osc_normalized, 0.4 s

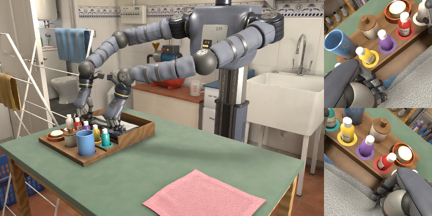R 528 -386 67, -36 10 -93, 93 10 -35, 0, tips 11 57 117, 21 52 126, 4 72 126, -12 72 122, -28 74 109. L 528 -214 67, -36 -10 -93, -93 13 35, 0, tips 18 -38 124, 22 -54 127, 5 -53 125, -13 -47 122, -28 -49 109. Base. Camera 1237 634 507, -73 -61 -32, -64 77 -1

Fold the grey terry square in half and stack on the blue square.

[-0.022, 0.000, 0.086, 0.002, -0.023, 0.005, 1.00, 0.000, 0.000, 0.000, 0.000, 0.000, 0.000, 0.000, 0.000, 0.000, 0.000, 0.000, 0.000, 0.000, 0.000, 0.000, -0.019, 0.000, 0.086, -0.006, -0.032, -0.005, 1.00, 0.000, 0.000, 0.000, 0.000, 0.000, 0.000, 0.000, 0.000, 0.000, 0.000, 0.000, 0.000, 0.000, 0.000, 0.000, 0.000, 0.000, 0.000]
